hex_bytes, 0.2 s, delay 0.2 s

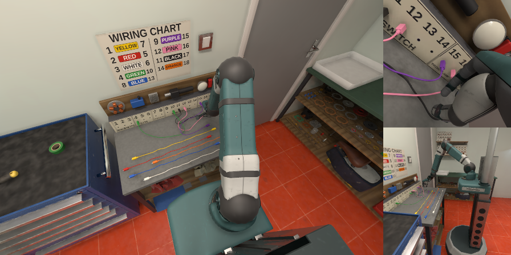R 96 750 683, 10 98 19, -18 -17 97, 8, tips 15 31 124, 15 64 126, 6 44 74. Base. Camera 828, 0 80 60, 100 0 0

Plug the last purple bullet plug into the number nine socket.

88571E8527E56635AFEC2800800800800800800800800800800800800
